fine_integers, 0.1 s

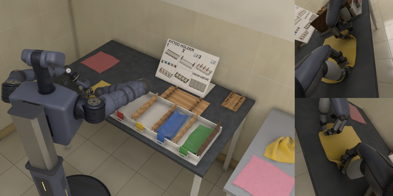R 494 -47 4, 7 2 -100, 94 33 7, 1, tips 16 40 122, 23 56 124, 6 56 123, -10 43 56, -22 41 51. L 537 79 4, 1 -7 -100, -13 99 -7, 0, tips 16 -40 123, 24 -56 124, 6 -54 123, -10 -43 56, -22 -42 51. Base. Camera -836 -724 1336, 73 19 -66, 28 -96 2
49351,-4747,421,17873,25298,920,107,1601,3976,12229,2328,5551,12378,586,5615,12327,-1042,4321,5626,-2164,4146,5118,53723,7917,442,-2023,31244,-1096,0,1634,-4014,12287,2361,-5565,12409,590,-5407,12293,-967,-4262,5600,-2188,-4183,5078,0,0,0

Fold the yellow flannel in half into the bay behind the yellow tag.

49716,-4807,259,17889,25276,917,0,1686,5250,11742,2243,5073,12195,578,5250,12130,-1065,4351,5612,-2122,4158,5187,53802,7735,133,-2011,31295,-1123,0,1733,-5412,11786,2161,-4867,12213,540,-5038,12102,-977,-4285,5594,-2156,-4185,5070,-1,0,-1
